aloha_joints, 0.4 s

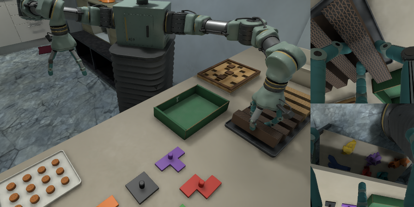R joints 108 41 -91 107 -114 119 72, 459 -187 972, 0 0 -100, -71 71 0, 142, tips 0 -82 146, 71 41 146, -71 41 147. L joints 105 63 -106 58 -119 111 -78, 506 587 885, 0 0 -100, 81 -59 0, 40, tips 0 31 147, 22 -15 145, -21 -15 145. Torso joints 250. Base. Camera 1089 376 1364, -76 -22 -61, -27 96 -1
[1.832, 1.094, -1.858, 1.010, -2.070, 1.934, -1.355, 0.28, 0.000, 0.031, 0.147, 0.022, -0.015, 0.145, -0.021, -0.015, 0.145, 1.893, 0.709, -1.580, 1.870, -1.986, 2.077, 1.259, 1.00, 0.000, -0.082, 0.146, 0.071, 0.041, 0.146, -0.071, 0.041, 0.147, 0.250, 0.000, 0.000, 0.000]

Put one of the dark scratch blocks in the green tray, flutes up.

[1.951, 1.089, -1.842, 1.316, -2.139, 2.054, -1.101, 0.17, 0.000, 0.021, 0.144, 0.016, -0.009, 0.143, -0.016, -0.009, 0.143, 1.893, 0.709, -1.580, 1.869, -1.986, 2.077, 1.258, 1.00, 0.000, -0.082, 0.147, 0.071, 0.041, 0.146, -0.071, 0.041, 0.147, 0.250, 0.000, 0.000, 0.000]
